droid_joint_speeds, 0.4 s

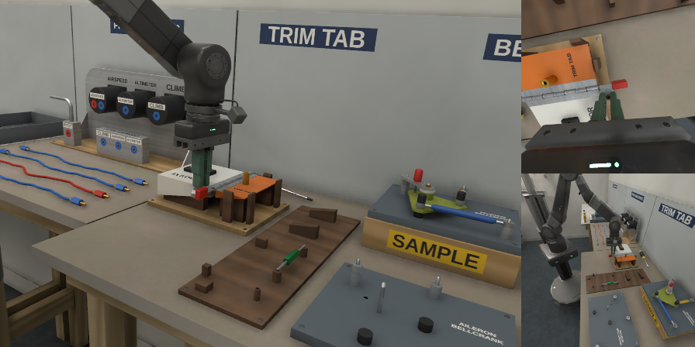R joints -43 40 87 0 53 78, 468 294 88, 0 0 -100, -56 -83 0, 8. Torso joints 476. Base. Camera 570 -485 345, 2 96 -29, 100 0 8

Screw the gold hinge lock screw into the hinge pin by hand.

[0.00, 0.00, 0.00, 0.01, 0.00, 2.23, 1.00, 0.000, 0.000, 0.000, 0.000]
